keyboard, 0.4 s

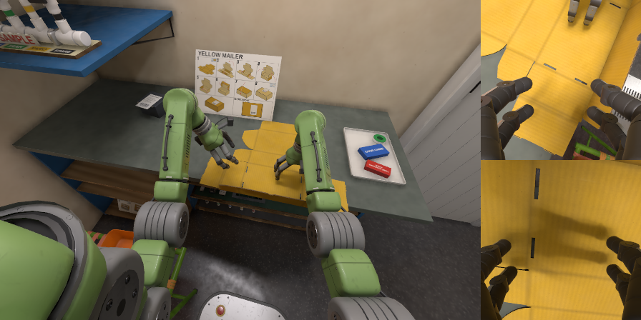R 205 634 457, 0 100 0, -100 0 6, 108, tips 18 -64 146, 18 60 148, -18 64 147, -18 -63 147. L -40 536 471, 47 88 5, 18 -4 -98, 66, tips 18 41 146, 18 -40 147, -18 -41 147, -18 41 146. Base. Head 14 50. Camera 1468, 0 77 64, 100 0 0

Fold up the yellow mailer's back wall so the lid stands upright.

R> a45 r6 s2 q36 z4 index 0 2 -1 ring 0 -1 0 L> a24 f13 w48 k16 q13 l17
